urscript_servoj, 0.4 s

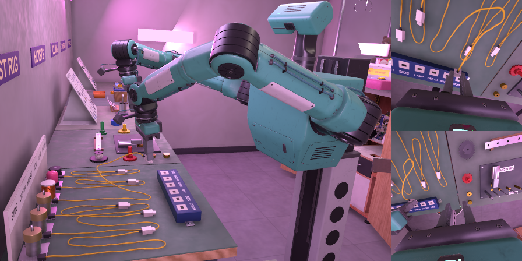R joints 107 56 -92 101 -71 104 -126, 543 -318 226, -14 3 -99, -12 -99 -1, 28. L joints 115 -1 -119 85 -52 64 -108, 534 -113 111, -11 -7 -99, 4 -100 6, 16. Torso joints 589. Base. Camera 811 877 480, -39 -88 -26, -92 39 6
servoj([1.8701, 0.9759, -1.6135, 1.7661, -1.2444, 1.8161, -2.1942]) # right
rq_move(190) # right
servoj([2.0140, -0.0181, -2.0745, 1.4890, -0.9081, 1.1178, -1.8840]) # left
rq_move(219) # left
set_torso([0.589])
set_base([0.000, 0.000, 0.0000])

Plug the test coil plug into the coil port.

servoj([1.8694, 0.9760, -1.6139, 1.7665, -1.2455, 1.8149, -2.1943]) # right
servoj([2.2228, -0.0897, -2.1314, 1.7368, -1.1427, 0.8843, -1.5931]) # left
rq_move(255) # left
set_base([0.000, 0.000, 0.0004])
